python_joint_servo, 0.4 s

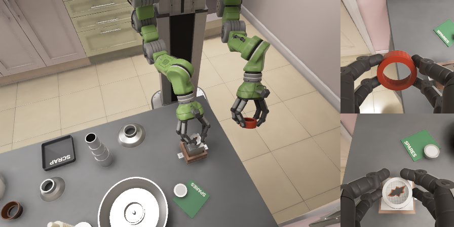R joints -10 -20 73 67 29 -96 119, 618 -102 125, 64 11 -76, 18 -98 0, 14, tips 18 -18 144, 18 12 142, -18 30 147, -18 -31 147. L joints -11 -26 94 51 30 -99 131, 605 95 166, 60 -12 -79, -4 -99 12, 40, tips 19 27 146, 18 -28 146, -18 -28 146, -18 28 145. Torso joints 617. Base. Camera 964 -254 828, -56 9 -82, 19 98 -2
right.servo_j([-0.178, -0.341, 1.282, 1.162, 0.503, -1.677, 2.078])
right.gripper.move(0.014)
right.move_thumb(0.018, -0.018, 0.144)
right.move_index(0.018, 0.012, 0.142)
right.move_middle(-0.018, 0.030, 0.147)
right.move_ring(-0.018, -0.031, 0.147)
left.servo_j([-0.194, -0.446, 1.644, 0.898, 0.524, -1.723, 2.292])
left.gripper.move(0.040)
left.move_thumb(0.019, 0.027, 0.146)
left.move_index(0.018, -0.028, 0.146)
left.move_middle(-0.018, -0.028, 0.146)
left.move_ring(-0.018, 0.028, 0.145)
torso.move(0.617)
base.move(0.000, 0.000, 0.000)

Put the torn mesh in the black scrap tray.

right.servo_j([-0.169, -0.335, 1.327, 1.153, 0.533, -1.738, 2.100])
right.gripper.move(0.039)
right.move_thumb(0.018, -0.028, 0.146)
right.move_index(0.018, 0.028, 0.146)
right.move_middle(-0.018, 0.026, 0.147)
right.move_ring(-0.018, -0.025, 0.147)
left.gripper.move(0.025)
left.move_thumb(0.017, -0.003, 0.133)
left.move_index(0.021, 0.016, 0.123)
left.move_middle(-0.014, 0.016, 0.123)
left.move_ring(-0.014, -0.014, 0.125)
